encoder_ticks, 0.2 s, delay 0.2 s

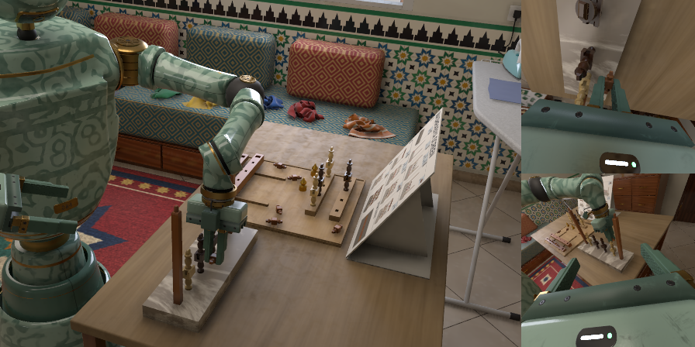R joints 89 76 -83 131 -68 26 -42, 461 -158 264, 36 88 -33, 93 -38 0, 110. L joints 92 30 -89 89 -124 92 148, 564 92 98, 8 -13 -99, 89 45 1, 14. Torso joints 282. Base. Camera 1219 -505 752, -60 66 -46, 72 69 6
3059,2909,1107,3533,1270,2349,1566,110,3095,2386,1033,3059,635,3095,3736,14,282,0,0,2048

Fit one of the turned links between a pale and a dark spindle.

3059,2909,1107,3533,1270,2348,1566,110,3087,2388,1036,3109,624,3094,3768,0,282,0,0,2048
